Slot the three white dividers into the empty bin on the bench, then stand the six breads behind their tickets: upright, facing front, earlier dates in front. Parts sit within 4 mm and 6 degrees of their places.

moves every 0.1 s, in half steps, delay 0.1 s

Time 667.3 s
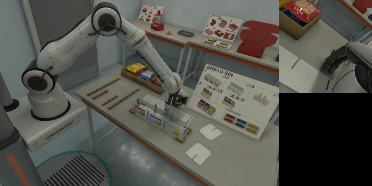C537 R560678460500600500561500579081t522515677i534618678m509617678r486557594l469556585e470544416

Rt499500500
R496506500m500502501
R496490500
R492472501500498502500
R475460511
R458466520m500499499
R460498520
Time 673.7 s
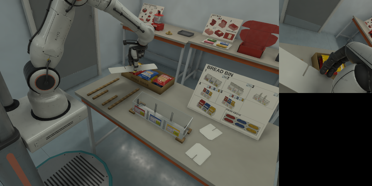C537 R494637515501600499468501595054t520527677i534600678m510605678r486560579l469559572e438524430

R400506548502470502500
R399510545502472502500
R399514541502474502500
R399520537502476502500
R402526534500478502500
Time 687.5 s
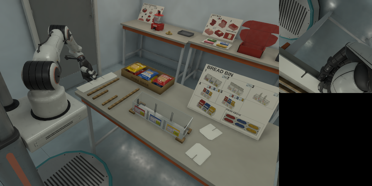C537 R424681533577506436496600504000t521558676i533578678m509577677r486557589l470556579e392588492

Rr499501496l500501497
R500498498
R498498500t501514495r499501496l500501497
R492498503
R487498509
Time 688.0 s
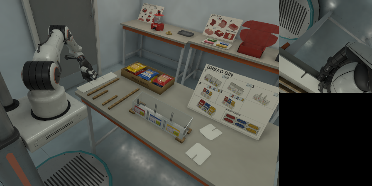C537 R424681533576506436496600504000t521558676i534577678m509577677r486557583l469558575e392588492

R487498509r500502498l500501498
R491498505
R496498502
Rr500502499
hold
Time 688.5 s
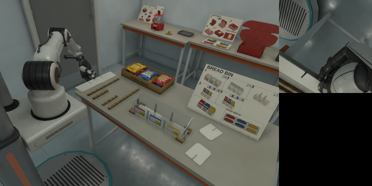C537 R421681536576506436496600504000t521558676i534577678m509577677r486560580l469559572e391592492

hold
hold
hold
R500496496
hold
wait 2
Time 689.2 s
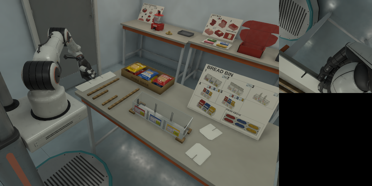C537 R421681536576506436496600504000t521557676i534577678m509577678r486561579l469559572e391591492

Rt501507498i499496499m500496499
Rt499500500i500499500m500499500
Rt500499500i500501500m500501500
Rt500499500i500502500m500502500
Rt500499500i500503500m500503500
Rt500498500i500503500m500503500
Rt500496500i500503500m500503500
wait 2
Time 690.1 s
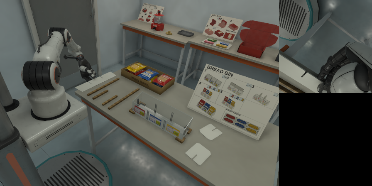C537 R421681536576505436496600504007t521554676i534582678m509582678r486561579l469559572e391591492

hold
Rm500500499
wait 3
R507498493502496502500
R511498489504494504500
R509498491504496504500
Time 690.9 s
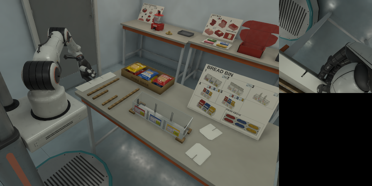C537 R421681535577506437495600504010t521552676i534583678m509583677r486561579l469559572e391590492

R503498494r501500500l499500500
hold
Rt500499500m500500501r500498506l500498505
Rt500498500i500501500r499498505l502496506
R507498495502502500500r499497510l501499506
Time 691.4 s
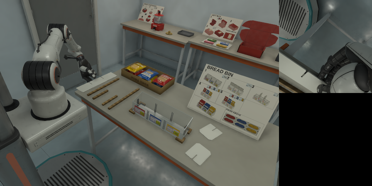C537 R423681534578508438493600505010t521552676i534583678m509583677r487560581l468559573e391586491

R511498491l501500503
R509498491m500501500r500500505l501500502
Rr500500503l501500502
Rr500500503l500500502
Rl500500502
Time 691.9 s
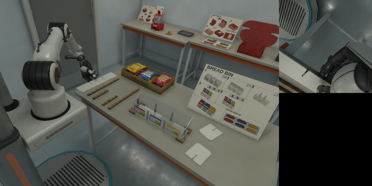C537 R424681533578509438493600506012t521550676i534584678m509583678r486558591l470556580e392584491

Rt500502501i500496500m500498501r500500502l501499504
Rt500504501i500494500m500496501
Rt500505500i500494500m500495500
Rt500506499i500499499m500494499
Rt500506500m500494500
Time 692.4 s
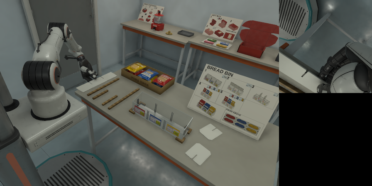C537 R424681534578509438493600506005t521553677i534579679m509580678r486557594l470556584e392584491

hold
Rt501505497i499496499m500497498r500500499
Rt502519492i498489497m499492494r500500496l500500497
Rt504530486i496484494m499486491
Rt504533485i496484494m499484492r500500496l501501496
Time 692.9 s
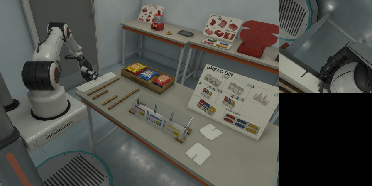C537 R424681533578509438493600506000t521557676i534577677m509577677r486557593l470556584e392584491

Rr500500496l501501496
R500490498r500500496
R498476500r500501496l500501497
R500460500502504498500r499501496l500501497
R504450496505510494500
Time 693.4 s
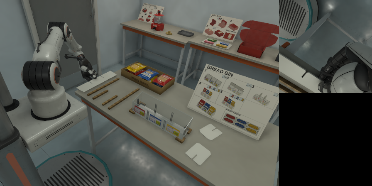C537 R424679534578509438493600506000t521558676i533576678m510576677r486557586l470557578e392583491

R513448491507518491500r499501496l500501497
R522452486509526487500
R526456483512532483500t504531486r500501497l500501497
R528456481512534481500r500502498
R528454481512532481500
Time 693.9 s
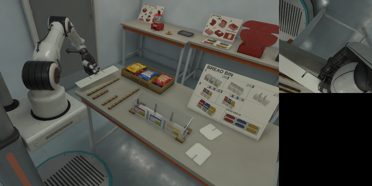C537 R427667531565508425504599514000t521558676i533576678m510576677r486559581l469559573e396575489

R528456481512532483500
R528456481512532483500
R530456479512532483500
R528454479512532483500
R530454479512532481500
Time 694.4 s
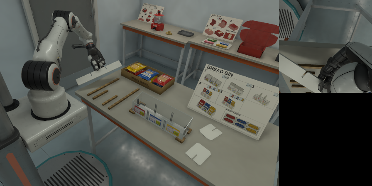C537 R434655525540511409525594522000t521558676i533576677m510576677r486560580l469559572e404567487

R530456479512530481500
R528454479512530483500
R529454477512532483500
R529454477512532483500
R529454477510532483500
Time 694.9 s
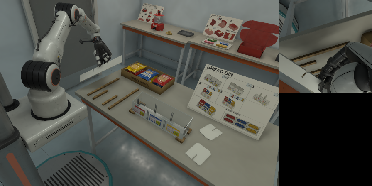C537 R440644519514519403547585523000t521558676i533576677m510576677r486560580l469559572e412557481

R529454477510530483500
R531454475510530483500
R533456473510532483500
R533460473510532483500
R533464471508530481500
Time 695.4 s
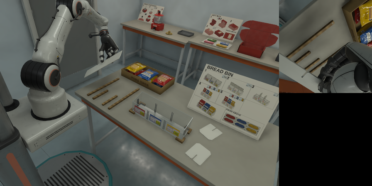C537 R447633513487530405566574515000t521558676i533576677m510576677r486560580l469559572e418548474

R533468469506530481500
R536470466504532480500
R538470466502532480500
R538474464502532480500
R538476464502530482500
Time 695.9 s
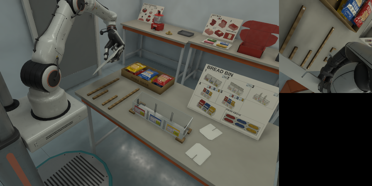C537 R456625506466541416580560497000t521558676i533576677m510576677r486560580l469559572e424540466

R538474462502530482500
R536474464502532480500
R536474464502532480500
R527480471502524484500
R514490485
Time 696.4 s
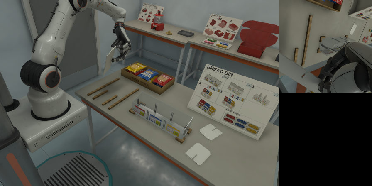C537 R465619497450552431585545473000t521558676i533576677m510576677r486560580l469559572e429535458

hold
hold
hold
hold
R514488481501512492500
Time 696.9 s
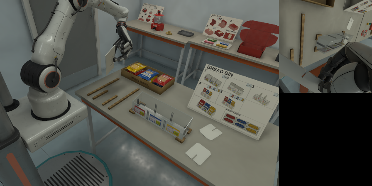C537 R467618496449554433585542469000t521558676i533576677m510576677r486560580l469559572e429535457

R528478467502526484500
R535474459504534480500
R535474459504534480500
R534474461502532480500
R536476462502532480500
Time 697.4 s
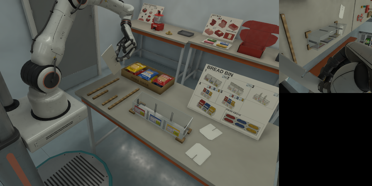C537 R473614489443563447581532451000t521558676i533576677m510576677r486560580l469559572e431531451

R534480461502532480500t503531486i498485494r500501499
R534482461500532482500
R534484461498532482500
R534486461496532481500
R534490461496532481500i496487494
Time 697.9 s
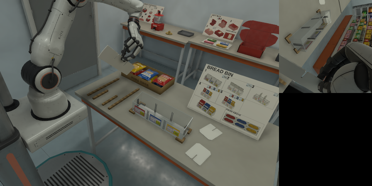C537 R483609481443575467567520428000t522558676i534576677m510576677r486561579l469559572e434528443

R534492461496532481500
R534494461494532481500
R535494459494532481500
R532496461494532481500
R533494459494532481500
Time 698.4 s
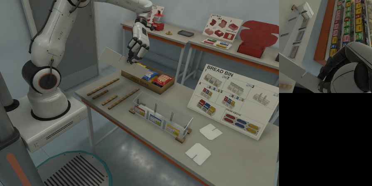C537 R493608472449584482543507410000t522558676i534576677m510576677r486561579l469559572e437527439

R532494461496532481500
R532494461496532483500
R532496461494532483500
R532498463494532481500
R534500461496534481500
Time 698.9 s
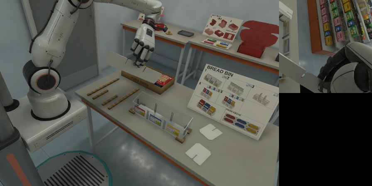C537 R503607462461592493513498401000t522558676i534576677m510576677r486561579l469559572e441527435

R535504459496532481500
R539516454494532481500
R541526452492534483500
R546536451492534483500
R550546447492532483500
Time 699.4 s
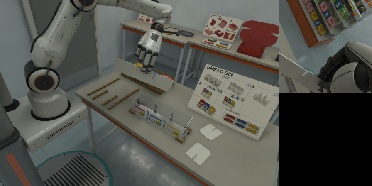C537 R515611451476597498481494402000t522558676i534576677m510576677r486561579l469559572e447529432

R552556443492532483500
R554562443492534483500
R554562445494532483500
R550558449494528483500
R537544460495522487500
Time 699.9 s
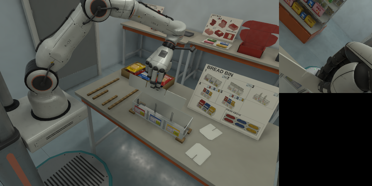C537 R531627437490599496450492414000t522558676i534576677m510576677r486561579l469559572e459537429

R523526474497514492500
R509508489499506494500
hold
Rt503530487m497484492
hold
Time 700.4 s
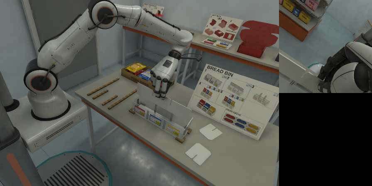C537 R537634431496600494439493421000t522558676i534576677m510576677r486561579l469559572e464541428

hold
Rm500486492
R496498500
R496498502
hold
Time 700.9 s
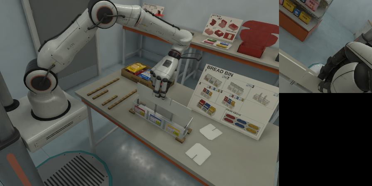C537 R537634431497600494439493421000t521558676i534576677m509576677r486561579l469559572e464541428

Rm498484492
hold
hold
R502512500
R508528503498502500500
R510536505
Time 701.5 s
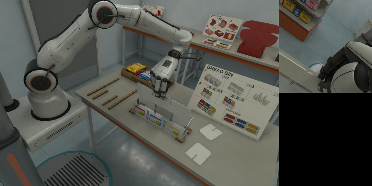C537 R537635431497600494439493421000t521558676i534576677m509576677r486561579l469559572e465542428

R510532505498500498500
R506518503
hold
hold
hold
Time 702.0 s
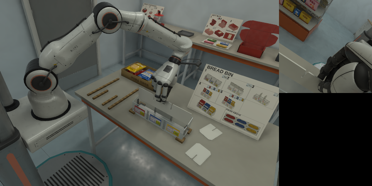C537 R540643432497600492439492421000t521558676i534576677m509576677r486561579l469559572e468546430

R498510500
R498526500502498500500
R496540500
R496544498
R498550498
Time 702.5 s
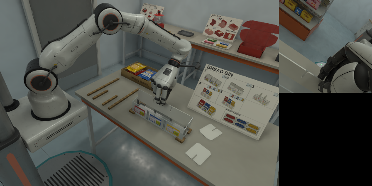C537 R540648433497600493440493421000t521558676i534576677m509576677r486561579l469559572e469548430

R498550500
R496544500
R496532500
R498518500
R498506500
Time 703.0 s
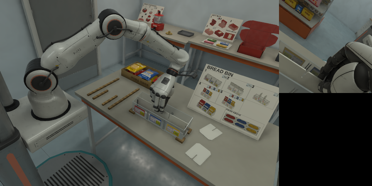C537 R540661432497600493440493421000t521558676i534576677m509576677r486561579l469559572e472553432

R498500500
hold
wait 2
Rt501515494i499493497m499492496
Rt501500500i500499500m500499500
Rt500499500i500501500m500501500
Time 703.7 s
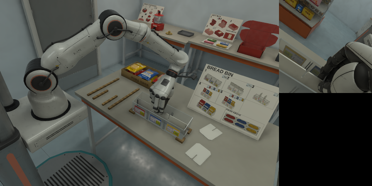C537 R540662433497600493440493421000t521558676i534576677m509576677r486561579l469559572e473553432

Rt500499500i500502500m500502500
Rt500499500i500502500m500502500
Rt500498500i500503500m500503500
Rt500495500i500505500m500505500r500498505l501498505
Ri500504500l500498505
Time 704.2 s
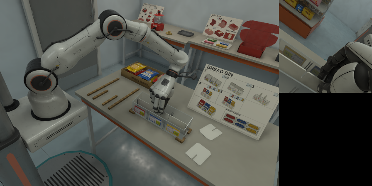C537 R540662433497600493440493421003t522555676i534579677m510579678r486561579l469559572e473553432

Rt500496500r500496506l501498508
Rt500496501r500498507l501499506
Rt500496501r500499506l500500504
Rt499495501m499501500r500501505l500500502
Ri500500501r500500503l500500502
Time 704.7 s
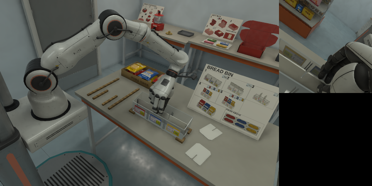C537 R540662432497600494440493421010t522551676i534583677m510583677r486557590l469556581e473553432

Rt499495501m499501501r500500503
hold
R498490500t500488501i500506500m500508501l501499501
R498472500t500481501i500512500m500515501
R504448500500498500500t500475500i500516500m500521500l501499501
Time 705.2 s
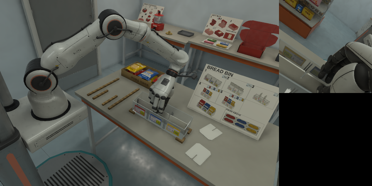C537 R539661432497600494440493421020t521545677i534587678m508587678r486557594l470556584e472553432

R512430497500494500500t500472498i500517499m500519499
R527430493500484500500t501471497i500517499m500515499
R548440487502472500500t501473497i500517500m500513500
R562452483502466500500t500488500i500516500m500513500
R570462481500462500500t499502502
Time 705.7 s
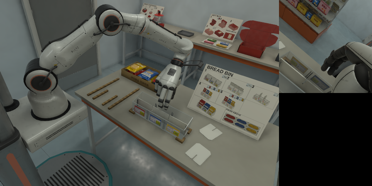C537 R548644431498600495453494412089t522504674i534614678m508615678r486557594l470555585e470548430

R574474482500462500500t500509502
R579484480502462498500t500506501
R583494479502460496500
R583504479502460496500
R587512479502462496500
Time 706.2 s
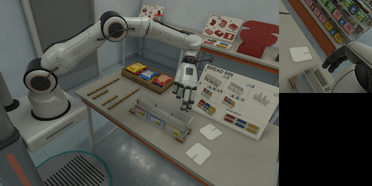C537 R569640426498600496487495401090t521510676i534622678m509622678r486557594l470555585e474554429

R587518477502462496500
R585526477504460496500
R585534479504460496500
R583544481502462496500
R578554482503462494500
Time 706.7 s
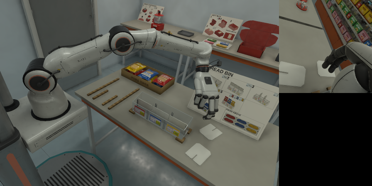C537 R592647421498600498523498403090t521510676i534622678m509622678r486557594l470555585e482566426

R572562484505462494500
R566564483505464494500
R556556486503470494500
R539538490503478494500
R523518496503488494500
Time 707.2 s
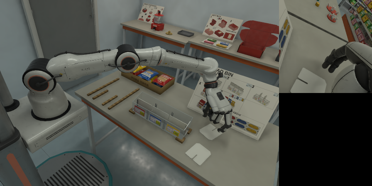C537 R610663417498600499552500414090t521511676i534622678m509622678r486557594l470555585e489584422

R508506499
hold
hold
hold
R496514500500498500500
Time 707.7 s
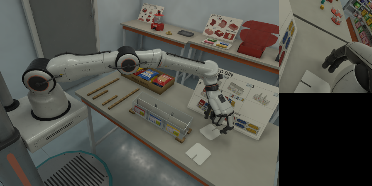C537 R612665417500600500555500416090t521510676i534622678m509622678r486557594l470555585e489586421

R492532499
R490548499500498498500
R494548499
R496540500
R496526500
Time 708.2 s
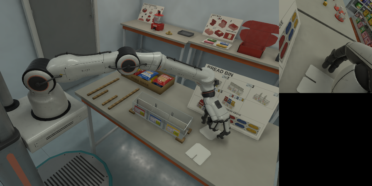C537 R611676417500600500556500417090t521510676i534622678m509622678r486557594l470555585e489586421

R498508500
hold
Rm501501501
R496502500
hold
Rt500504501i500496501m501498501
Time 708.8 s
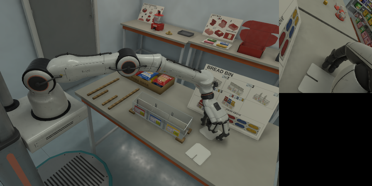C537 R611678416501600499556499417090t521510676i534622678m509621677r486557594l470555585e490588421

Rt500506500i500494500m500495500
hold
Rt500504500i500495500m500495500
Rt500504500i500495500m500495500
Rt500504500i500495500
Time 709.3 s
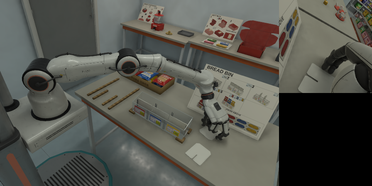C537 R611677416501600500556499417079t521516677i534615678m509616677r486557594l470555585e490588421

Rt500504500i500495500m500496500
Rt500504500i500495500m500496500
Rt500505500m500496500
Ri499495500m500496500
Rt500505500i499495500m500496500
Rt500505500i500495500m500496500
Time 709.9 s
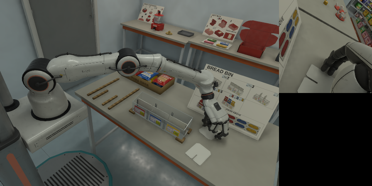C537 R611677416501600500556499417068t521521677i534609678m509610677r486557594l470555585e490588421

Ri500495500m500496501
Rt500499500i500495500m500501500
Ri500495500m500501500
Rt500504500i500499500m500499500
Rt501509499i500498499m500496499r500501497l500501497
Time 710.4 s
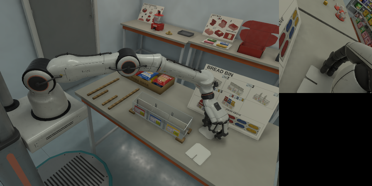C537 R612677416501600500556499417063t521521677i534603678m509609678r486557594l470555585e490588421

Rt501514499i499496499m500494499r500500496l501500496
Rr500500496l501501496
Rr500500496l501501496
Rr500500496
Rr500500496l500501497
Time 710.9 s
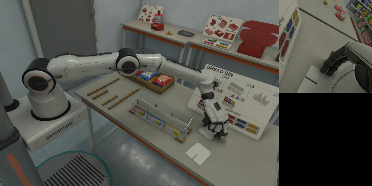C537 R611677417501600500556499417062t521523677i534604678m509608678r486557588l470557579e490588421

Rr499501496l500501497
hold
R496496500r500501496l500501497
R496484500
R496456498t501512498r500501497l500501497
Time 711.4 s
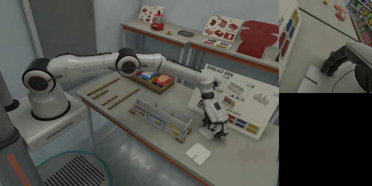C537 R611677417500600500556500417062t521523677i534604678m509608678r486558582l469558574e490588421

R497424494500498500500
R494408481500492500500r499502498
R489404471500488500500
R478404463500488500500
R463410466500490500500
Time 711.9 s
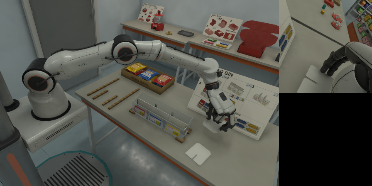C537 R610656412501600500561499421062t520523677i534604678m509608678r486560580l469559572e486572418

R447414466500492502500
R439418467500492502500
R433420469500492500500
R431424468500492502500
R427426468500492502500
